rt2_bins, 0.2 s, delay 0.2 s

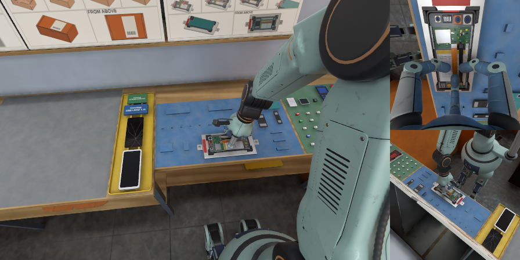R 376 21 857, 0 12 -99, 86 -51 -6, 19, tips 0 -18 132, 15 9 132, -15 9 133. Base. Camera 42 203 1488, 53 -6 -85, -10 -99 0

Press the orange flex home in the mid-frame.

0 128 129 123 128 128 128 220 128 128 128 128 128 128 128 128 128 128 128 128
